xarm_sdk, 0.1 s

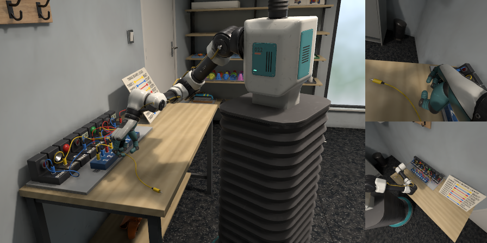R 410 -359 821, -1 14 -99, 100 -7 -2, 12, tips 17 28 107, 17 66 108, 6 44 74, -10 40 66, -21 39 60. Base. Camera 970 479 1307, -67 -66 -34, -69 72 -3
arm.set_servo_cartesian([410.1, -359.4, 821.2, -178.8, -8.2, 86.1])
arm.set_gripper_position(105)
arm.move_thumb(17.4, 28.2, 106.6)
arm.move_index(17.4, 66.2, 107.6)
arm.move_middle(6.0, 43.8, 74.4)
arm.move_ring(-9.6, 40.5, 66.1)
arm.move_little(-21.5, 39.0, 59.5)
base.move(0.0, 0.0, 0.0)

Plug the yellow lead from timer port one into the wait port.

arm.set_servo_cartesian([407.7, -311.2, 809.4, -178.8, -15.8, 90.6])
arm.move_thumb(17.4, 28.1, 106.6)
arm.move_index(17.3, 65.9, 107.5)
arm.move_middle(5.9, 44.0, 74.7)
arm.move_ring(-9.6, 40.6, 66.1)
arm.move_little(-21.1, 38.9, 59.1)
